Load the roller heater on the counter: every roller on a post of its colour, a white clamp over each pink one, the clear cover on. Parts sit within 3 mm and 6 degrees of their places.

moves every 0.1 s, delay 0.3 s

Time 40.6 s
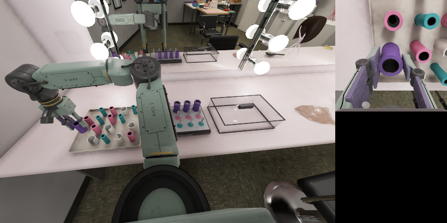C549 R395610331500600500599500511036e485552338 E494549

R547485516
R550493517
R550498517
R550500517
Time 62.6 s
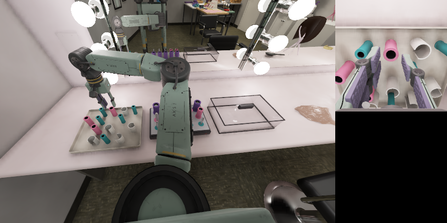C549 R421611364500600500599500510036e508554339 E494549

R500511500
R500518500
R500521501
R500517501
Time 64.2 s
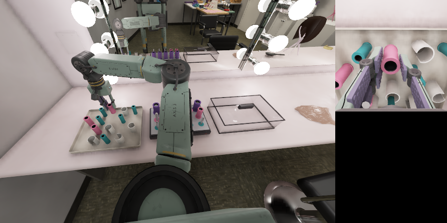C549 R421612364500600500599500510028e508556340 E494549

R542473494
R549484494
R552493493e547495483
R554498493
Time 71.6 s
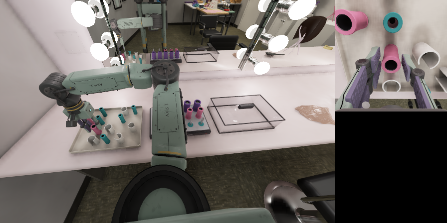C549 R410621332500600500599500510035e500557340 E494549

R500495500
R500487500
R500473500
R502462500
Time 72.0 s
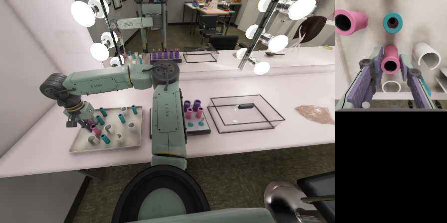C549 R410621332500600500599500511028e500557341 E494549

R508455501
R517454503
R529463506
R540472508
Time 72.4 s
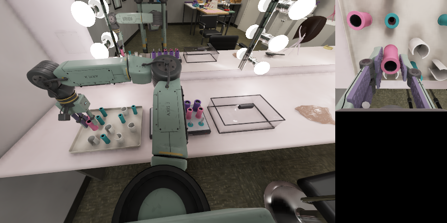C549 R410607332500600500599500511028e500552339 E494549

R547484509
R550493509
R552498509
R552500510
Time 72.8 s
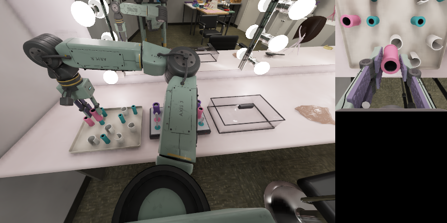C549 R424592335499600500599501511028e512545336 E494549

R552501510
R552501510e545507480
R552500509
R552500509
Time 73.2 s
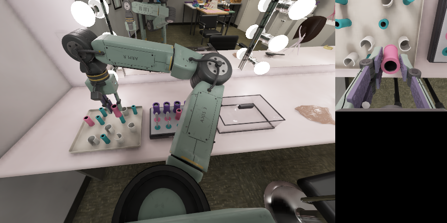C549 R447591339499600500599501511028e533548331 E494549

R553501510e539503471
R551501510e536495466
R550500509e532500468
R552500509e530501466
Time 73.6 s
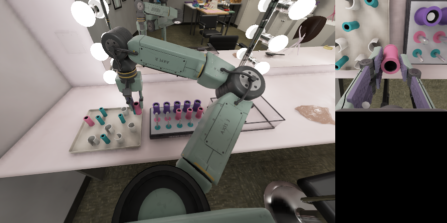C549 R470592344499600500599501511028e553552322 E494549

R547503509e524495466
R540506507e519500473
R526508505e512505485
R513510503
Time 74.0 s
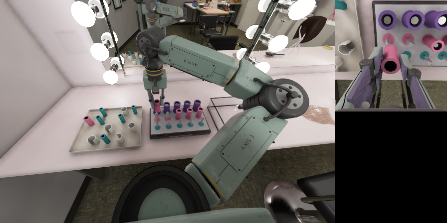C549 R492592348499600500599501511028e568552307 E494549

R504507501
hold
hold
R499504500
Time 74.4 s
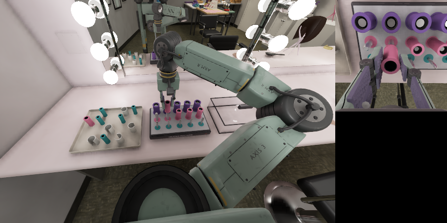C549 R502596350500600500599500511028e574554299 E494549

R499510500
R500516500
R500520500
R500524500
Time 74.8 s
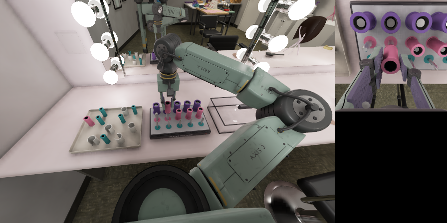C549 R502597350500600500599500511028e574554299 E494549

R500525500
R500521500
R500513500500500500510
R500506500500500500508
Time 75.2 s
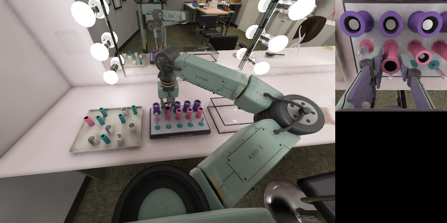C549 R502607350500600500599500511028e575558299 E494549

R500502500
hold
hold
hold
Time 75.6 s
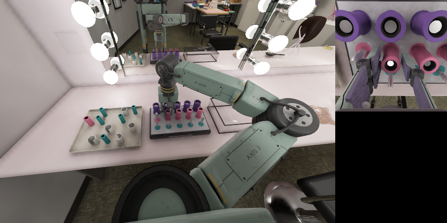C549 R502612350500600500599500511037e576562299 E494549

hold
hold
hold
R500496500
R500491500
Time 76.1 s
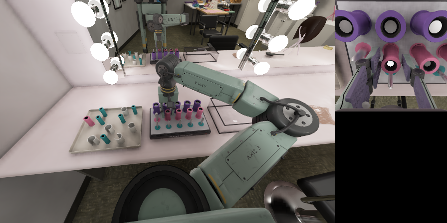C549 R502612350500600500599500511036e576562299 E494549

R500483500
R497477500
R483477499
R467483499
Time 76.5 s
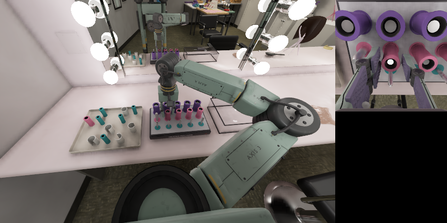C549 R502610350500600500599500511036e576561299 E494549

R455493499
R451501499
R450505498
R449505498e465489529
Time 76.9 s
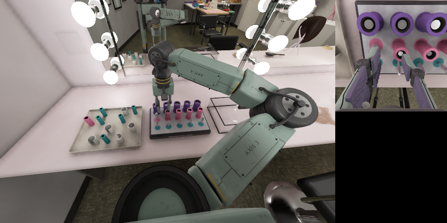C549 R494601350500600500599500511036e571555304 E494549

R449504498
R449503498
R450503499
R449503499
